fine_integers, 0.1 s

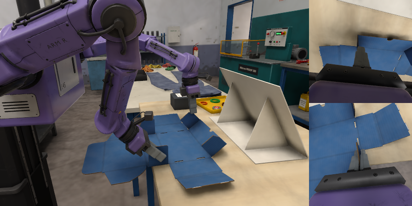R 419 -105 40, 71 6 -70, 9 -100 0, 7. L 592 135 101, 12 1 -99, 5 -100 0, 0. Base. Camera 372 -675 413, 6 95 -31, 100 -7 -4
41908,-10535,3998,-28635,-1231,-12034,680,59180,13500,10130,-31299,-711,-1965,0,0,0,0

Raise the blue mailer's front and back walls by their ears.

42296,-10583,3961,-28720,-794,-12162,392,58950,13624,8965,-31336,-721,-1692,281,0,0,0
